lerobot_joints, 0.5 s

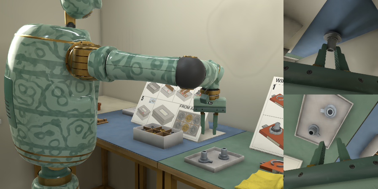R joints 95 54 -94 101 117 -100 24, 496 -284 95, 0 0 -100, -82 57 0, 29. L joints 82 40 -88 57 122 -51 -28, 687 272 46, 43 -44 -79, 72 70 0, 21. Torso joints 299. Base. Camera -252 -1312 471, 42 89 -19, 90 -43 0
{"right_j1.pos": 94.6, "right_j2.pos": 53.7, "right_j3.pos": -94.0, "right_j4.pos": 101.2, "right_j5.pos": 117.1, "right_j6.pos": -100.4, "right_j7.pos": 23.6, "right_grip.pos": 26, "left_j1.pos": 81.9, "left_j2.pos": 40.0, "left_j3.pos": -87.5, "left_j4.pos": 56.9, "left_j5.pos": 122.1, "left_j6.pos": -51.1, "left_j7.pos": -28.3, "left_grip.pos": 19, "t1.pos": 298.6, "forward.pos": 0.0, "left.pos": 0.0, "turn_left.pos": 0.0}

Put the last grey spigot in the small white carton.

{"right_j1.pos": 94.6, "right_j2.pos": 53.8, "right_j3.pos": -94.0, "right_j4.pos": 101.3, "right_j5.pos": 117.0, "right_j6.pos": -100.4, "right_j7.pos": 23.6, "right_grip.pos": 26, "left_j1.pos": 84.1, "left_j2.pos": 55.3, "left_j3.pos": -85.9, "left_j4.pos": 72.8, "left_j5.pos": 122.3, "left_j6.pos": -55.6, "left_j7.pos": -24.8, "left_grip.pos": 11, "t1.pos": 298.7, "forward.pos": 0.1, "left.pos": 0.3, "turn_left.pos": 0.0}
